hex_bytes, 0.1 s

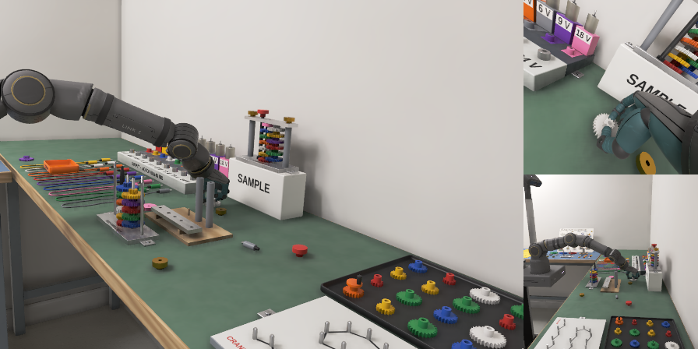R -103 325 1098, -11 96 25, 83 -5 56, 6, tips 15 26 90, 15 51 91, 5 37 56. Base. Camera 333, 1 22 98, 100 -7 0

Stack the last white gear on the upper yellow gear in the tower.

8197F076480E7FA7E0F7C8027EA80F7F881180D800800800800800800
